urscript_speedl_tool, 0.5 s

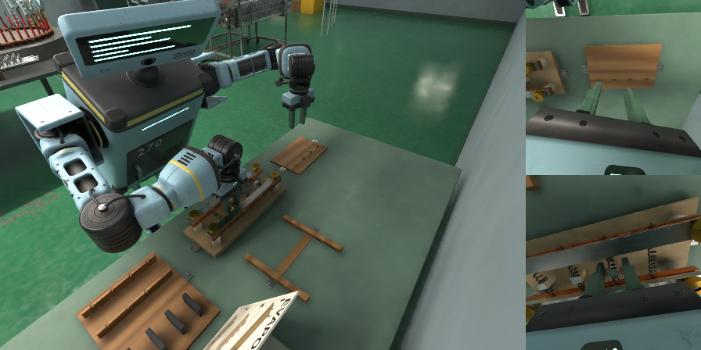R -109 632 600, -1 100 0, -62 0 -78, 30. L 115 521 908, 0 100 0, 80 0 60, 41. Base. Camera 674, -1 65 76, 100 2 0

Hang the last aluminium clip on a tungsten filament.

speedl(in_tool([0.020, 0.068, -0.116, 0.00, 0.00, 0.00]), a=5) # right
rq_move(185) # right
speedl(in_tool([0.000, 0.000, 0.000, 0.00, 0.00, 0.00]), a=5) # left
rq_move(159) # left
set_base([0.000, 0.000, 0.000])
